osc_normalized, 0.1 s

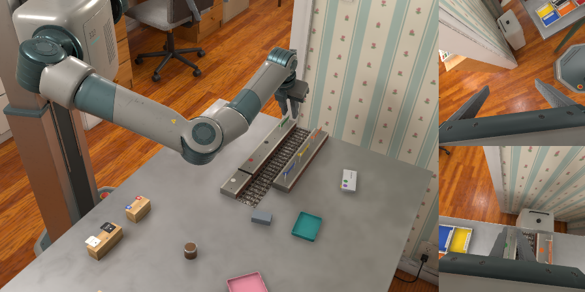R 689 103 60, 16 39 -91, 93 -38 0, 26. L 361 486 236, 38 1 -92, -62 -74 -27, 128. Base. Camera 670 -1129 900, -13 77 -63, 99 17 0

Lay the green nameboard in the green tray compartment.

[0.000, 0.005, 0.000, 0.000, 0.000, 0.000, 0.71, 0.000, 0.000, 0.000, 0.000, 0.000, 0.000, -1.00, 0.000, 0.000, 0.000]
